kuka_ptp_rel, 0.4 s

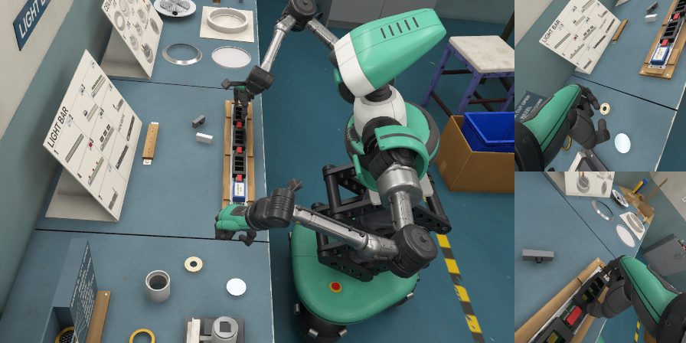R joints 139 36 -113 115 -92 107 -36, 503 -171 837, 0 -1 -100, 30 -95 1, 42, tips 15 7 124, 15 86 126, 7 44 74, -10 40 66, -21 39 60. L joints 129 89 -88 95 109 -78 -27, 523 443 921, -1 0 -100, -83 56 1, 11, tips 17 -29 106, 18 -65 108, 7 -44 74, -10 -40 66, -21 -39 59. Torso joints 94. Base. Camera 598 1168 1852, -10 -71 -69, -99 2 12

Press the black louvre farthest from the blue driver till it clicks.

R: PTP_REL {A1 0.14, A2 -0.32, A3 -0.50, A4 -0.09, A5 0.08, A6 -0.46, A7 0.17}
L: PTP_REL {A1 0.00, A2 -0.03, A3 0.00, A4 -0.05, A5 0.01, A6 0.00, A7 -0.02}
L: GRIP(10.2)
